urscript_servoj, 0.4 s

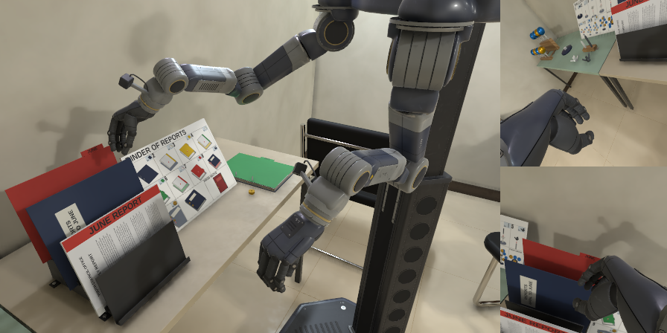R joints 12 59 -56 67 12 -78 93, 689 -90 360, 29 30 -91, 71 -71 0, 22, tips 15 28 125, 21 65 125, 4 66 125, -13 66 122, -27 68 110. L joints 55 -19 -23 125 5 -72 -21, 352 303 242, 0 0 -100, -97 -26 0, 20, tips 15 -29 124, 21 -64 126, 4 -64 125, -12 -65 122, -28 -67 109. Torso joints 761. Base. Camera 488 785 739, -14 -87 -47, -99 17 -1
servoj([0.2145, 1.0301, -0.9799, 1.1758, 0.2061, -1.3662, 1.6173]) # right
rq_move(196) # right
set_thumb([0.015, 0.028, 0.125]) # right
set_index([0.021, 0.065, 0.125]) # right
set_middle([0.004, 0.066, 0.125]) # right
set_ring([-0.013, 0.066, 0.122]) # right
set_little([-0.027, 0.068, 0.110]) # right
servoj([0.9566, -0.3344, -0.3932, 2.1791, 0.0922, -1.2565, -0.3587]) # left
rq_move(202) # left
set_thumb([0.015, -0.029, 0.124]) # left
set_index([0.021, -0.064, 0.126]) # left
set_middle([0.004, -0.064, 0.125]) # left
set_ring([-0.012, -0.065, 0.122]) # left
set_little([-0.028, -0.067, 0.109]) # left
set_torso([0.761])
set_base([0.000, 0.000, 0.0000])

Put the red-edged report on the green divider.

servoj([0.2293, 1.0223, -0.9822, 1.1900, 0.2003, -1.3608, 1.6148]) # right
set_thumb([0.015, 0.029, 0.125]) # right
set_index([0.021, 0.066, 0.125]) # right
set_little([-0.027, 0.067, 0.110]) # right
servoj([0.9509, -0.3473, -0.4015, 2.1899, 0.0763, -1.2511, -0.3505]) # left
rq_move(203) # left
set_thumb([0.015, -0.030, 0.124]) # left
set_index([0.021, -0.065, 0.126]) # left
set_base([0.015, 0.055, 0.0648])
